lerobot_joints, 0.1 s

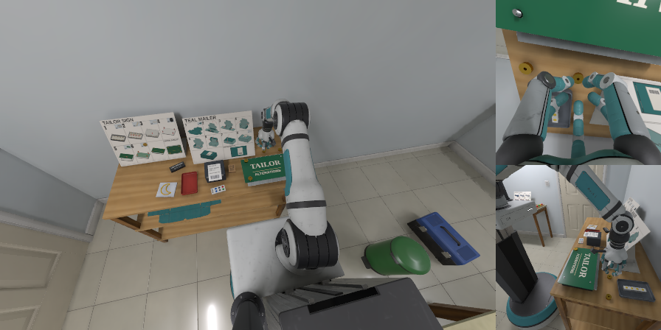R joints 8 64 68 0 48 -53, 718 -88 872, 0 0 -100, 71 70 0, 35, tips 0 -25 147, 23 -8 146, 14 21 147, -16 22 147, -25 -8 146. Torso joints 778. Base. Head -11 55. Camera 15 172 1713, 56 -11 -82, -20 -98 0
{"j1.pos": 7.8, "j2.pos": 63.8, "j3.pos": 68.1, "j4.pos": 0.2, "j5.pos": 47.8, "j6.pos": -52.5, "grip.pos": 22, "thumb_x.pos": 0.0, "thumb_y.pos": -25.2, "thumb_z.pos": 146.9, "index_x.pos": 23.5, "index_y.pos": -7.7, "index_z.pos": 146.5, "middle_x.pos": 14.4, "middle_y.pos": 20.6, "middle_z.pos": 146.8, "ring_x.pos": -15.5, "ring_y.pos": 21.5, "ring_z.pos": 146.8, "little_x.pos": -25.0, "little_y.pos": -7.8, "little_z.pos": 146.3, "t1.pos": 778.1, "forward.pos": 0.0, "left.pos": 0.0, "turn_left.pos": 0.0, "pan.pos": -11.5, "tilt.pos": 55.2}

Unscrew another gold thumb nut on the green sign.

{"j1.pos": 7.0, "j2.pos": 60.5, "j3.pos": 71.1, "j4.pos": 0.1, "j5.pos": 48.1, "j6.pos": -35.4, "grip.pos": 29, "thumb_x.pos": 0.0, "thumb_y.pos": -30.6, "thumb_z.pos": 147.1, "index_x.pos": 29.4, "index_y.pos": -9.2, "index_z.pos": 146.7, "middle_x.pos": 18.1, "middle_y.pos": 25.7, "middle_z.pos": 146.7, "ring_x.pos": -19.1, "ring_y.pos": 25.9, "ring_z.pos": 146.8, "little_x.pos": -31.0, "little_y.pos": -9.8, "little_z.pos": 146.5, "t1.pos": 778.0, "forward.pos": 0.0, "left.pos": 0.0, "turn_left.pos": 0.0, "pan.pos": -11.5, "tilt.pos": 55.2}
